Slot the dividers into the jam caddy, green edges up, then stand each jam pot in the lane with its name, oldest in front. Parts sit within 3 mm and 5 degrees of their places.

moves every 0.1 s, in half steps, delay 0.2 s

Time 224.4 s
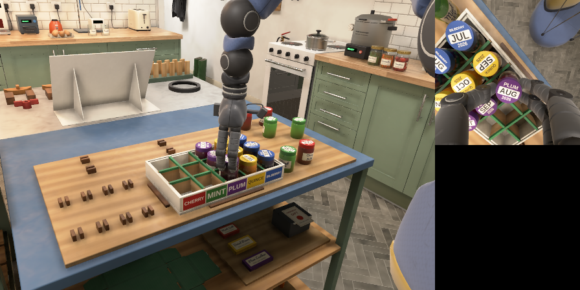C526 R512610448500600500480500402040t500469676i515531678m485531678e579440474

R502504498
R502500498
R502498498
hold
hold
R502500498t500511497i500491498m500491498
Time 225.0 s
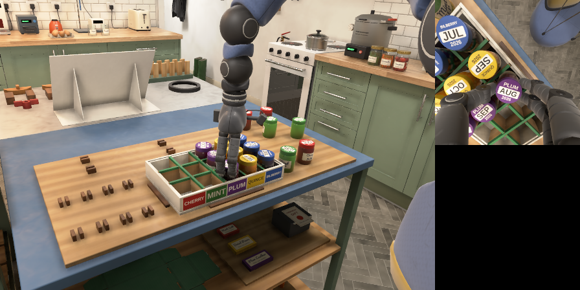C526 R512613448500600500480500402040t500469676i515531678m485531678e577443476

Rt500499500i500499500m500499500
Rt500499500i500502500m500502500
R502496498t500498500i500503500m500503500
R502480498t500497500i500504500m500504500
R504462499t500492500i500508500m500508500
R515458506500498500500t500490500i500508500m500509500
R528466517500496500500t500492500
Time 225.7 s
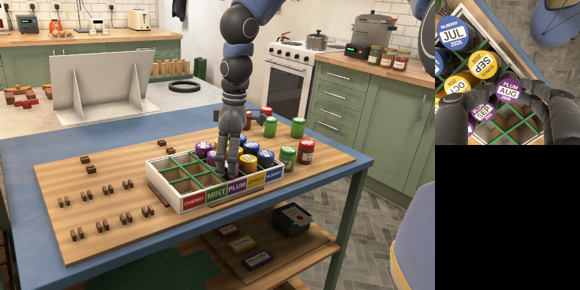C526 R512611448500600500480500402047t500465677i515535678m485534678e579440474

R553480534500494500500t500496500
R575492549500492500500
R588498555500492500500e551464473
R590496559500492500500e547466472
R590496559500490500500e545470476
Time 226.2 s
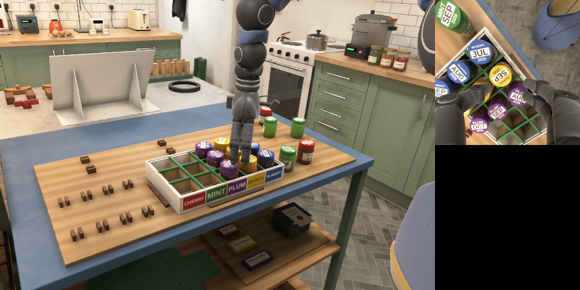C526 R523605455500600500484500401063t500456677i515542678m485542678e588431469

R588496557502490500500
R588498557502490500500
R582498554500492500500
R568498544500494498500
R548498532502494498500
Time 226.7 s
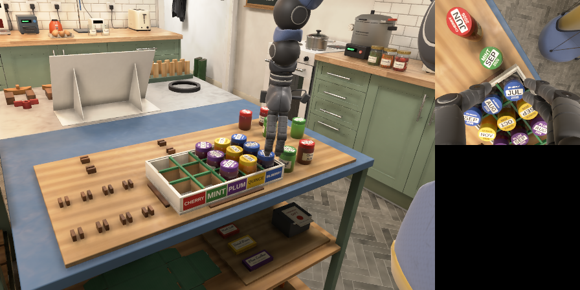C526 R549605472499600500494500400063t500456677i515542678m485542678e603422460

R528500517
R515502506
hold
R502498500
hold
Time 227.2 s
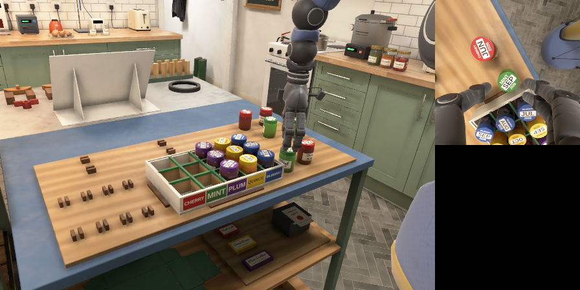C526 R558606478500600500497500400063t500456677i515542678m485542678e605420459

hold
hold
R502508498t500505500i500495500m500495500
R504518498
R504526498500500502500t500505500
R504528499t500505500i500495500m500495500
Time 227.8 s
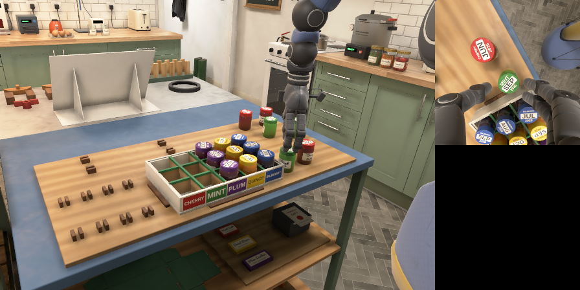C526 R558607478500600500497500400060t500458677i515540678m485541678e605421459

R502526498t500505500i500495500m500495500
R501520496t500505500i500495500m500495500
R500510498t500505500i500495500m500495500
R500504498t500505500i500501500m500495500
Rt500501500i500501500m500495500
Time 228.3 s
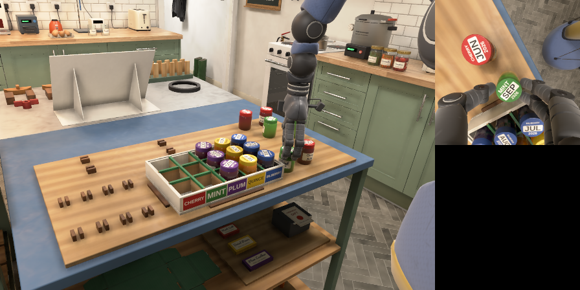C526 R559614478500600500497500400046t500465677i515534678m485534678e604427464

Rt500504499i500497499m500498499
Rt500512497i500490498m500492498
Rt500521493i500484496m500486496
R502496498t500522493i500483496m500484496
R502488498t500522493i500483496m500483496
R502468498t500521493
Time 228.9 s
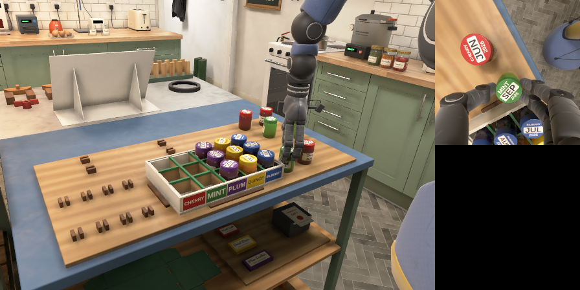C526 R559615479500600500497500400041t500468676i515532678m485531678e603428465

R499444496m500483495
R496418497i500482495
R487402496
R459410491500502500500
R430432487500506500500
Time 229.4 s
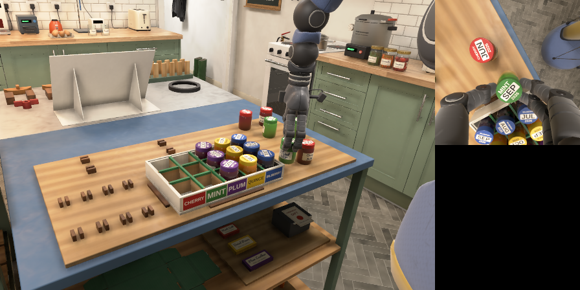C526 R558601478499600500497500400040t500469676i515532678m485531678e607415454

R407462486498506498500
R395482483498506500500e443516524
R391494480500508500500
R391494480500508500500
R394496477500506502500
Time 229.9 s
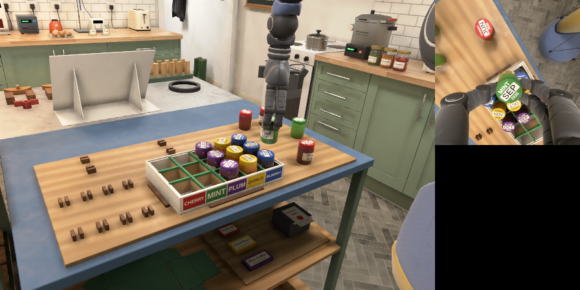C526 R536589475500600500492500400040t500469676i515532678m485531678e596413454

R396496479500506502500
R397496481500506502500e433534529
R397496481500506502500e429534525
R395496479500506502500e431536525
R397494481500508500500e430538523
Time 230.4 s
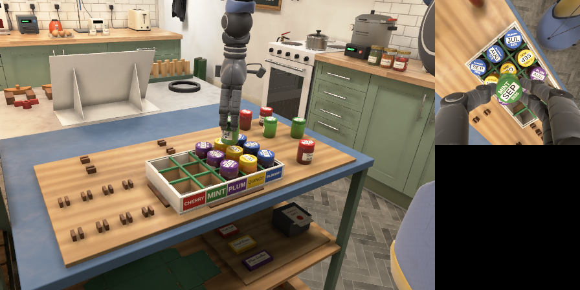C526 R510589471500600500486500401040t500469676i515532678m485531678e583419460

R409500481e434538521
R426506485500504502500e442536518
R456522489e458536519
R479534495500502502500e471540524
R496536497e481536523
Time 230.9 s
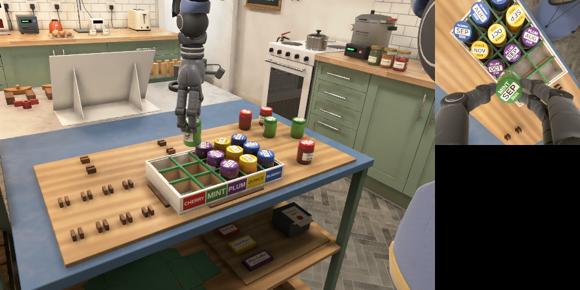C526 R482591467501600500480500402040t500469676i515532678m485531678e562429465

R500528498e488528518
R504512498500500502500e493518511
R504500498e499510506
Re499508504
hold
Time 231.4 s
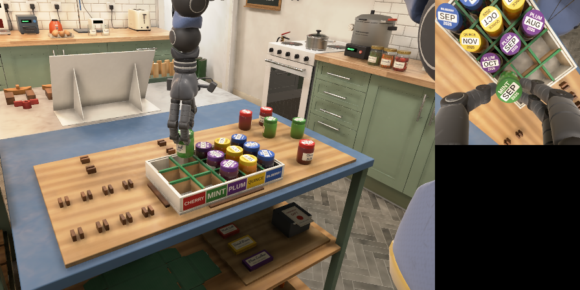C526 R480599466500600500480500402040t500469676i515532678m485531678e559434468

hold
hold
hold
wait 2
R502510500
R502526500
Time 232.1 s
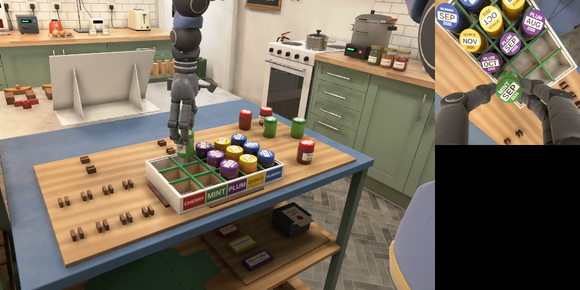C526 R480599466500600500480500402040t500469676i515532678m485531678e560434468

R502536498
R502538498
R504536498e482534516
R504530498e486530514
R502520498e489526511
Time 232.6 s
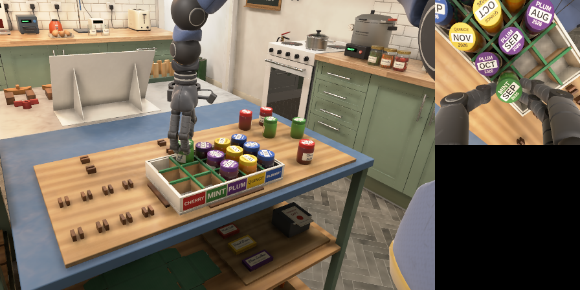C526 R480608466500600500480500402040t500469676i515532678m485531678e557440471

R499510496e493520509
R501504496e495514507
Re497510504
R502498498
R502498498
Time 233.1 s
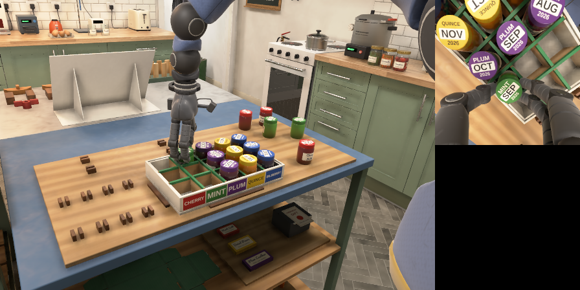C526 R481613466500600500480500402040t500469676i515532678m485531678e555444473

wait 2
R502500498t500511497i500491498m500492498
Rt500501500i500499500m500499500
Rt500499500i500502500m500502500
R502494498t500498500i500503500m500503500
R502478500t500497500i500504500m500504500
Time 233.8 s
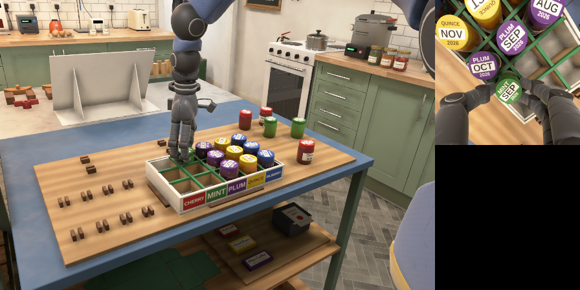C526 R480613466500600500480500402042t500467677i515532678m485531678e555444473

R504462499t500492500i500508500m500508500
R511458505t500490500i500509500m500509500
R520466514i500506500
R541482539e530484496
R560492563e538486499
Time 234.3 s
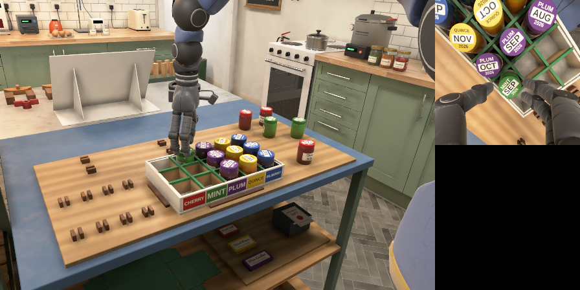C526 R482607467500600500480500402059t500459677i515541678m485540678e558440471

R574496577e544488500
R581496580e544488498
R583496580e540488497
R581496578e534492500
R579496579e530496500
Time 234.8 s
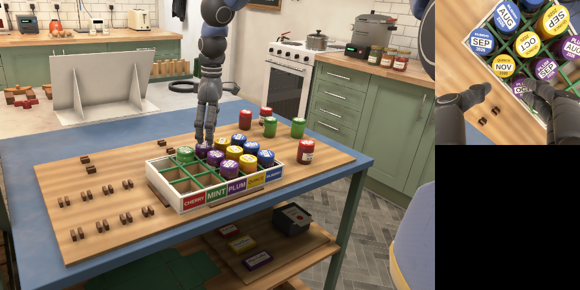C526 R499605486500600500480500402064t500456677i515542678m485542678e569434470

R579498583e526498501
R581498582
R581496580
R583496578
R581496580
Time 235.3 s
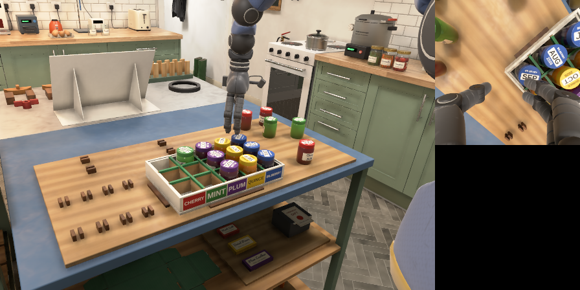C526 R523605510500600499480499402064t500456677i515542678m485542678e580430468

R581498580
R579498579
R579498579
R576496575e504522516
R562498563
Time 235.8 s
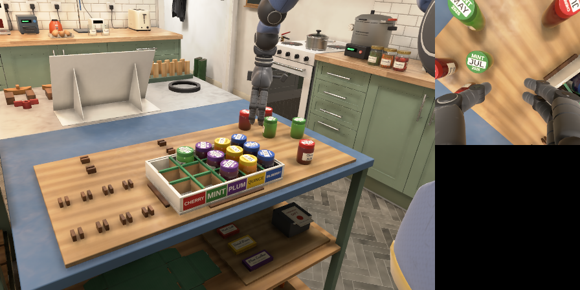C526 R542605530500600499480499402064t500456677i515542678m485542678e585431469

R548498546
R530500526
R516500514
hold
hold
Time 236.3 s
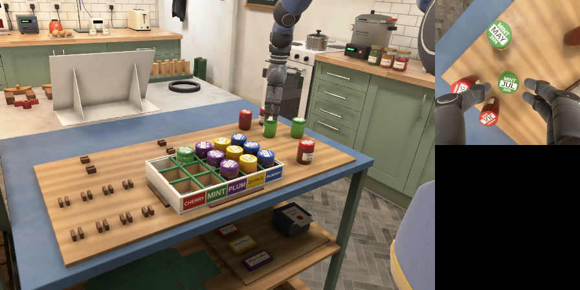C526 R555606543500600499480499402064t500456677i515542678m485542678e588434471

R502496498
hold
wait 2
R499506496t500505500i500495500m500495500
R497516494
R497524494t500505500
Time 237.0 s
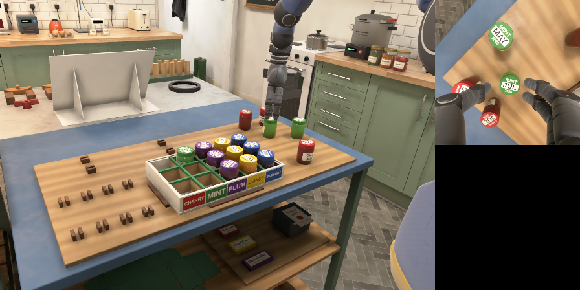C526 R556606544500600500480500402064t500456677i515542678m485542678e588435472

R498528496t500505500i500495500m500495500
R499524496t500505500i500495500m500495500
R501518496t500505500i500495500m500495500
R502510498t500505500i500495500m500495500
R502504498t500505500i500495500m500495500
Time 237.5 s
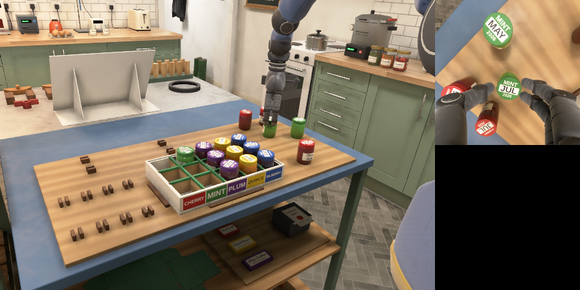C526 R555613543500600500480500402049t500464677i515535678m485535678e587440474

Rt500505500i500500501m500500501
Rt500507498i500495499m500495499
Rt500515495i500489497m500489497
Rt500521493i500482495m500483495
R502494498i500483495
R502486498t500521493i500482495m500483495
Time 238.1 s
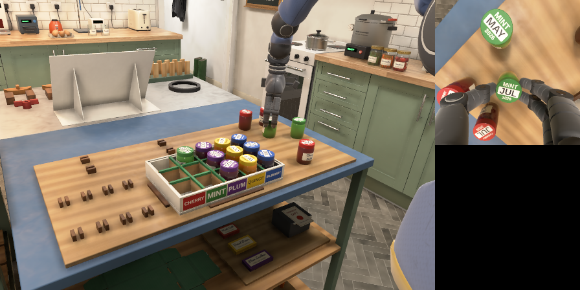C526 R555615543500600500480500402042t500468676i515532678m485532678e587441475

R502464498
R499438494
R487414477
R475404459
R460418441
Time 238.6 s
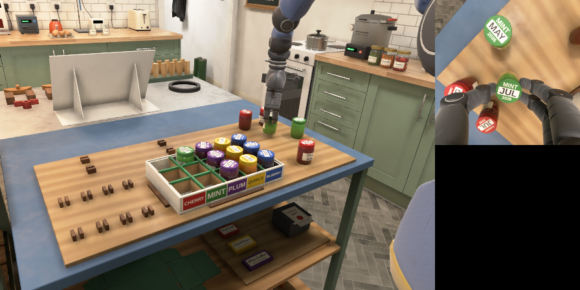C526 R555608543500600500480500402040t500469676i515532678m485531678e588436472

R448440426e488460469
R441464415e483472478
R438478411e484480484
R438488407e485490492
R438492407e483496496
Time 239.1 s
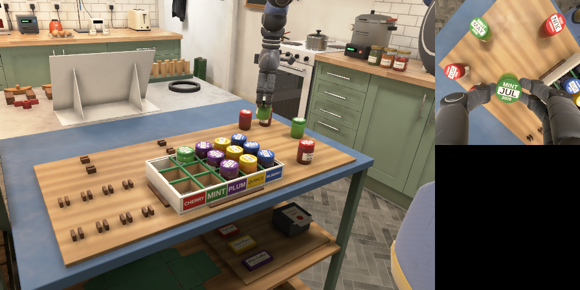C526 R543590526500600501480501402040t500469676i515532678m485531678e587420460

R437496405e480500499
R438496407e478502501
R438496407e478504503
R438494407e474506503
R437496405e470508506
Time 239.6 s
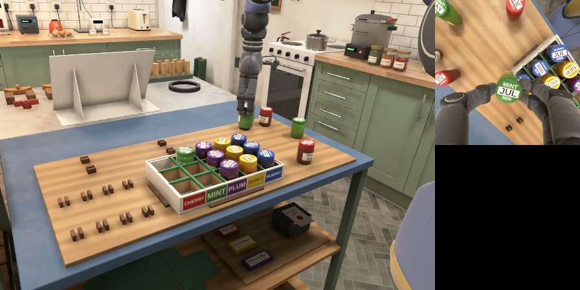C526 R525589502500600501480501402040t500469676i515532678m485531678e583416457

R436494407e469510506
R438496407e465512509
R438496407e461512507
R438496407e457514508
R438496407e453516508
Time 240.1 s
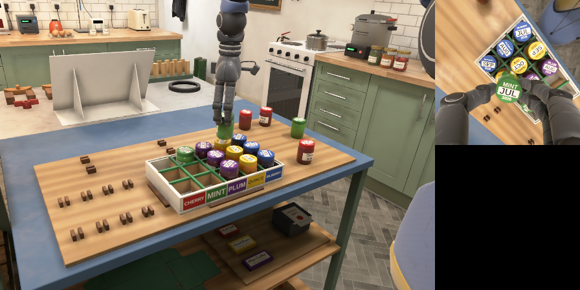C526 R506589475500600501480501402040t500469676i515532678m485531678e573416456

R445500416e453518508
R455506429e455522510
R472522455e462530517
R487534477e469538524
R497536492e477538525
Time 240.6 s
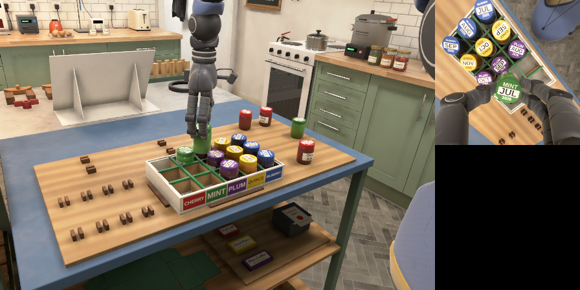C526 R492591455501600501479501402040t500469676i515532678m485531678e562418456

R502530498e485532522
R502514498
hold
hold
hold
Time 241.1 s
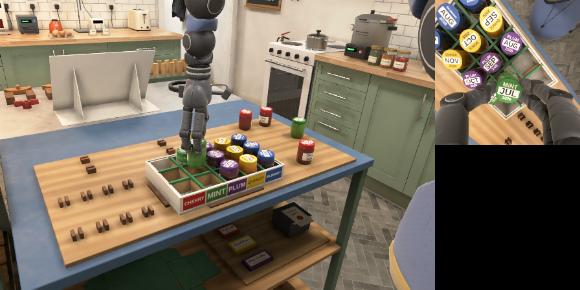C526 R490599453500600500480500402040t500469676i515532678m485531678e557424461

R502510498
R502526498
R502536498
R502536498
R502534498e480534519
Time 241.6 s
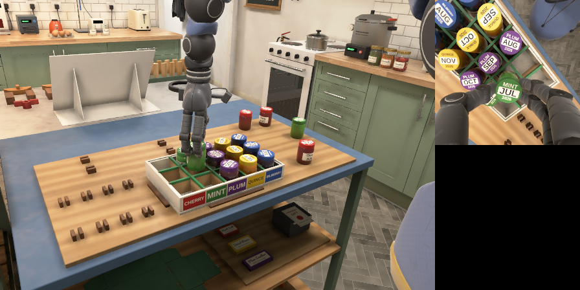C526 R489602452500600500480500402040t500469676i515532678m485531678e555427462

R504528498e482530514
R504520498e488526514
R502512498e493520511
R502504498
hold
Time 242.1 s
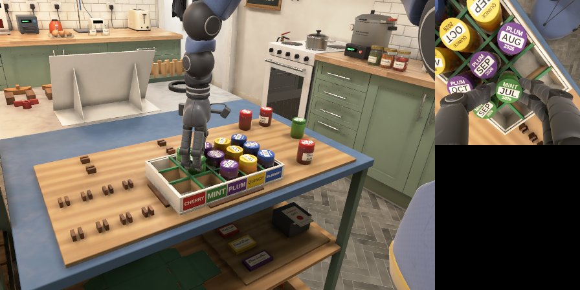C526 R490612452500600500480500402040t500469676i515532678m485531678e551435466

R502496498
R502498498
hold
hold
R502500500t500511497i500491498m500492498
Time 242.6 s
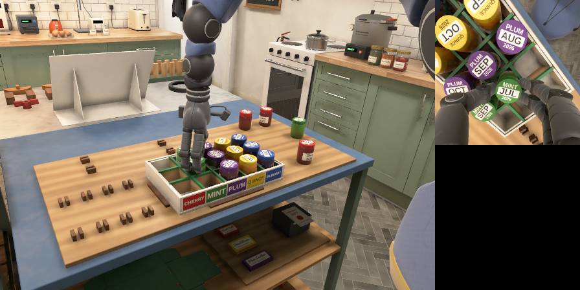C526 R489613452500600500480500402040t500469676i515531678m485531678e550435467

Rt500501500i500499500m500499500
Rt500499500i500501500m500501500
R502494498t500497500i500503500m500503500
R502478498t500497500i500504500m500504500
R504462499t500492500i500508500m500508500
R508458503t500490500i500509500m500509500
R520468512t500492500i500506500m500507500
R539482537e532484498
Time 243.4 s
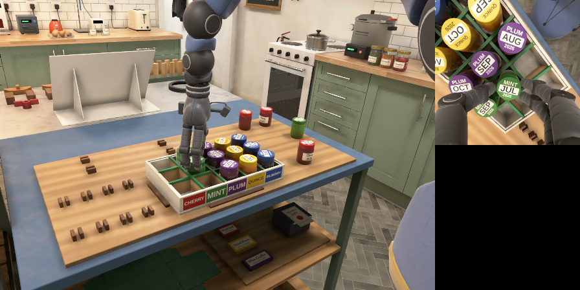C526 R489609453500600500480500402050t500464676i515536678m485536678e553432465

R562492561e542486501
R576496573e551488502
R580498576e551490502
R580496576e544492500
R581496578e540492499
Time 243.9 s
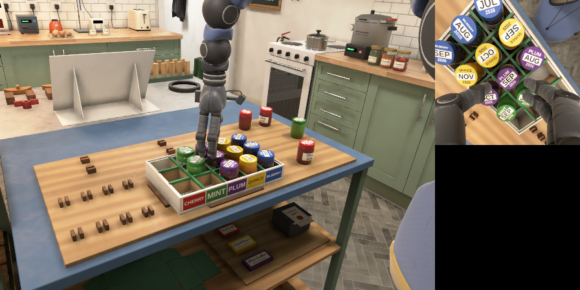C526 R502605464500600500480500402064t500456676i515542678m485542678e564426463

R581496578e534494500
R581498578e531498502
R581498578e529500502
R581498578e527504505
R580496576e523506505
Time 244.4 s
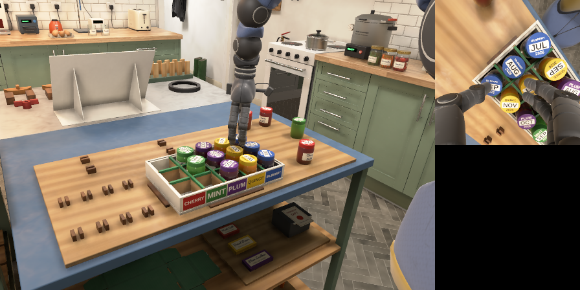C526 R525605488500600499480499402064t500456676i515542678m485542678e577422462

R583496578e521508507
R582498576
R581496578
R581496578
R583498578
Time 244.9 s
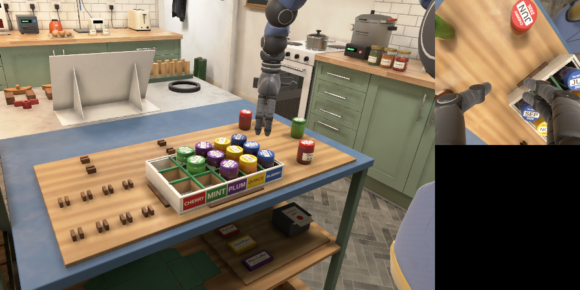C526 R545605507500600499480499402064t500456676i515542678m485542678e583422462

R580498576
R581496578
R578498575
R576498571
R562498561
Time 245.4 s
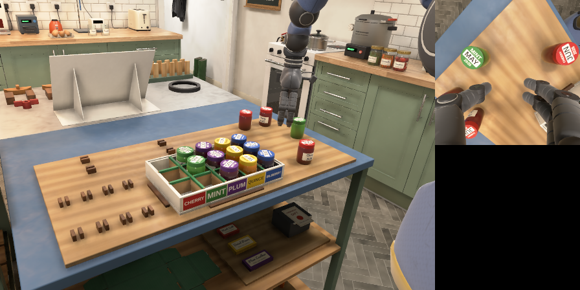C526 R567605529500600499480499402064t500456676i515542678m485542678e589426465

R548498544e501530520
R530500526e496526519
R516500512
hold
hold
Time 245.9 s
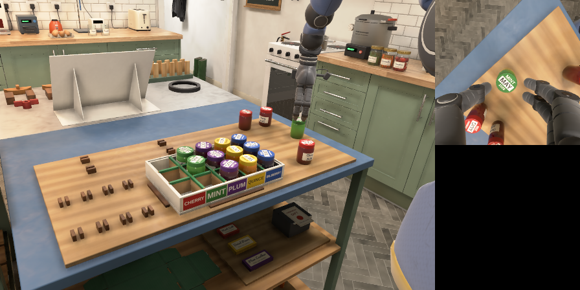C526 R582606544500600499480499402064t500456676i515542678m485542678e592431469

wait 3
R500498498
hold
hold
R500496498
hold
hold
R500506498t500505500i500495500m500495500
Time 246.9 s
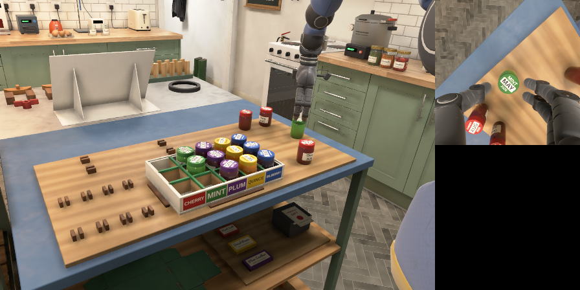C526 R582606544500600500480500402064t500456676i515542678m485542678e592431469

R500518498
R500526498i500495500
R500528498t500505500i500495500m500495500
R502524498t500505500i500495500m500495500
R502516498t500505500i500495500
R499510496t500505500i500495500m500495500
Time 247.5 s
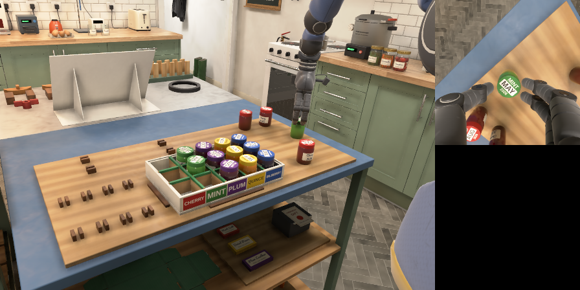C526 R582611544500600500480500402054t500461676i515537678m485538678e592435471

R500506498t500505500i500501500m500495500
Rt500501500i500501500
Ri500499500m500501500
Rt500508498i500491498m500495499
Rt500517495i500486497m500489497
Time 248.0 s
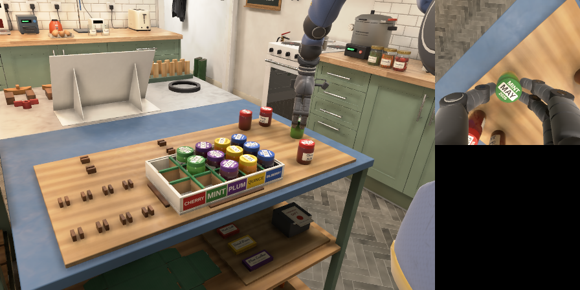C526 R582615544500600500480500402044t500467677i515534678m485532678e591438473

R502494498t500523492i500482495m500483495
R501486496
R499464496t500521493i500482495
R497440494
R487416479
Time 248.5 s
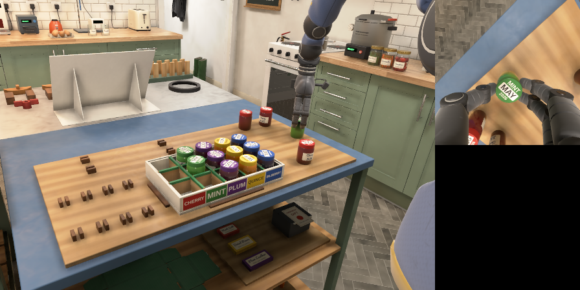C526 R582614544500600500480500402040t500469676i515533678m485530678e592437472

R475406463
R458416443
R446438428
R437462419e480464470
R435476416e479472477
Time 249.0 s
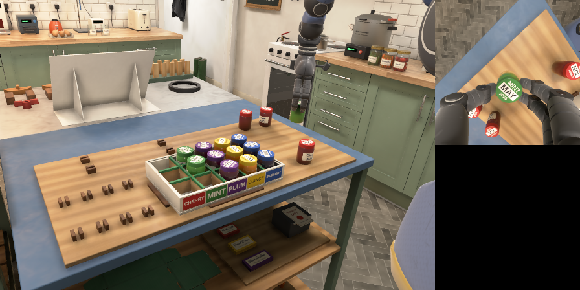C526 R576595537500600501480501402040t500469676i515533678m485530677e592421461

R432486412e482480482
R432492410e482486486
R434496410e483490490
R434496410e481494492
R434494412e479494495
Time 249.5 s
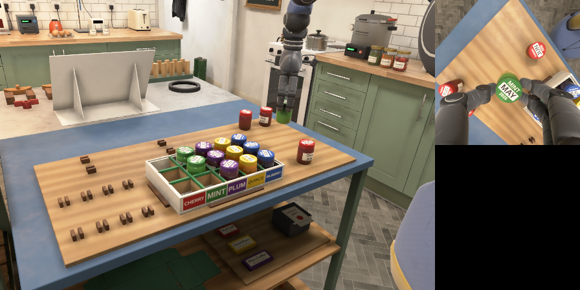C526 R558589514500600501480501402040t500469676i515532678m485530677e587411452

R434496412e479496497
R434496412e486502502
R434496410e523520519
R434496412e551538538
R436496411e535540540
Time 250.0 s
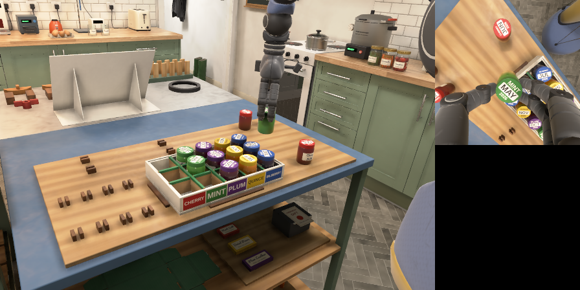C526 R538589489501600501480501402040t500469676i515532678m485530677e584408449

R434496412e519546542
R432496410e497542539
R432496410e471530528
R434494412e450522519
R434496410e444522517
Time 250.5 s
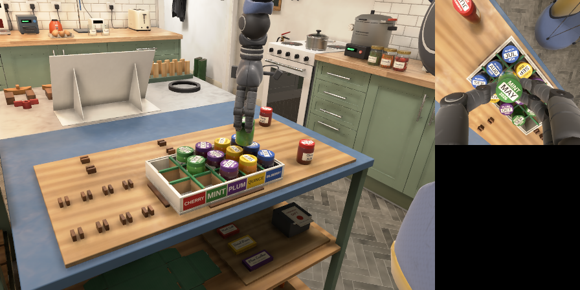C526 R521589467500600500480500402040t500469676i515533678m485530677e589415456

R434496412e442522518
R444500423e442524516
R453508435e446526517
R470522457e454534522
R487536477e465540527
